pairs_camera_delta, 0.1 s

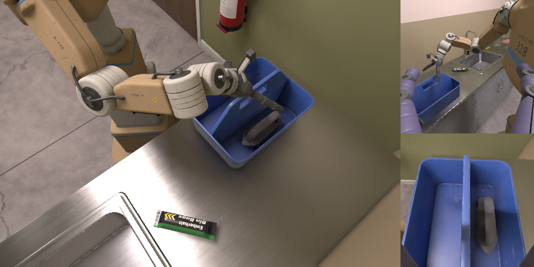R 155 -137 695, 61 -11 79, 61 70 -38, 126, tips 0 -101 126, 0 102 129. L -87 -682 641, -12 92 -37, -99 -7 14, 126, tips 0 75 146, 0 -74 147. Camera 793, -3 -44 -90

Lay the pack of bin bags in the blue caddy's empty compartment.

R: position x=-15 y=+2 z=-32 rotation rx=-3.5 ry=-3.8 rz=-0.2 thumb thumb_x=+0 thumb_y=-1 thumb_z=+0 index index_x=+0 index_y=+0 index_z=+0 | L: position x=+0 y=+0 z=+0 rotation rx=+0.0 ry=+0.1 rz=+0.0
